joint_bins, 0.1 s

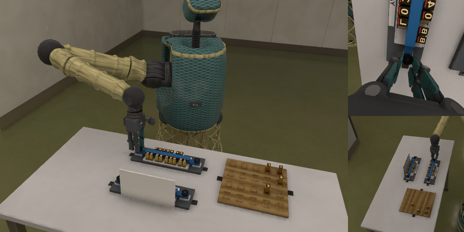R joints 140 64 44 135 104 77 -3, 514 -287 937, 1 0 -100, 90 -44 1, 24. Torso joints 544. Base. Camera 1622 -180 1703, -87 4 -49, 3 100 2

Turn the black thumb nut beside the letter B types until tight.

131 126 125 129 129 126 167 45 128 128 128 128
